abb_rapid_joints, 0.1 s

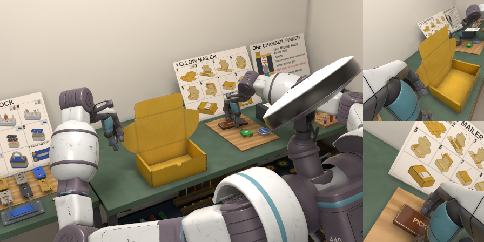R joints 111 45 -79 72 59 -62 40, 972 -351 910, 0 0 -100, 99 -13 0, 53, tips 21 20 153, 30 94 154, 6 94 155. L joints 89 43 -23 95 78 -95 6, 777 272 1088, -14 -22 -97, -84 54 0, 36, tips 21 -30 153, 30 -86 155, 6 -86 155. Torso joints 379. Base. Camera -561 690 1849, 80 -40 -45, -47 -88 -5
T_ROB_R: MoveAbsJ [111.4,44.7,-79.2,72.2,59.2,-61.6,40.0], vmax, fine, tool0;
T_ROB_R: g_MoveTo 53.0;
T_ROB_R: Set_thumb [21.3,20.2,153.1];
T_ROB_R: Set_index [29.5,93.6,154.4];
T_ROB_R: Set_middle [6.2,93.6,154.6];
T_ROB_L: MoveAbsJ [88.9,43.0,-23.1,94.8,78.4,-94.6,6.0], vmax, fine, tool0;
T_ROB_L: g_MoveTo 35.9;
T_ROB_L: Set_thumb [21.0,-29.7,153.1];
T_ROB_L: Set_index [29.5,-85.8,155.0];
T_ROB_L: Set_middle [5.5,-86.1,154.6];
Set_torso [379.0];
Set_base [0.0,0.0,0.0];

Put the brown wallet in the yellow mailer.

T_ROB_R: g_MoveTo 37.0;
T_ROB_R: Set_thumb [22.3,31.1,152.2];
T_ROB_R: Set_index [29.5,86.8,153.5];
T_ROB_R: Set_middle [6.2,91.3,154.5];
T_ROB_L: g_MoveTo 36.0;
T_ROB_L: Set_thumb [21.1,-29.5,153.1];
T_ROB_L: Set_index [29.5,-85.8,154.9];
T_ROB_L: Set_middle [5.5,-86.2,154.6];
Set_base [-0.2,0.1,0.0];
